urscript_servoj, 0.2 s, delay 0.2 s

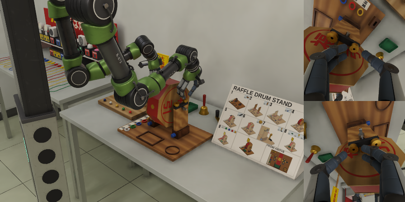R joints -22 17 91 4 -70 -163, 572 20 235, -12 23 -97, -98 -17 8, 31, tips 0 -25 145, 12 23 147, -12 24 147. L joints -5 -2 114 -21 -79 -129, 516 197 234, 11 -18 -98, 73 68 -4, 32, tips 0 25 145, 12 -24 147, -12 -24 147. Torso joints 795. Base. Camera -217 -1250 905, 39 82 -43, 90 -44 -3
servoj([-0.3757, 0.2897, 1.5914, 0.0768, -1.2252, -2.8426]) # right
rq_move(192) # right
set_thumb([0.000, -0.025, 0.145]) # right
set_index([0.012, 0.023, 0.147]) # right
set_middle([-0.012, 0.024, 0.147]) # right
servoj([-0.0921, -0.0290, 1.9893, -0.3670, -1.3749, -2.2585]) # left
rq_move(191) # left
set_thumb([0.000, 0.025, 0.145]) # left
set_index([0.012, -0.024, 0.147]) # left
set_middle([-0.012, -0.024, 0.147]) # left
set_torso([0.795])
set_base([0.000, 0.000, 0.0000])

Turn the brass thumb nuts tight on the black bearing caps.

servoj([-0.3944, 0.2762, 1.6036, 0.0755, -1.1818, -2.9433]) # right
set_middle([-0.012, 0.023, 0.147]) # right
servoj([-0.0987, -0.0307, 1.9889, -0.3734, -1.3641, -2.2752]) # left
set_thumb([0.000, 0.024, 0.145]) # left
set_index([0.012, -0.023, 0.147]) # left
set_base([0.000, 0.000, -0.0002])
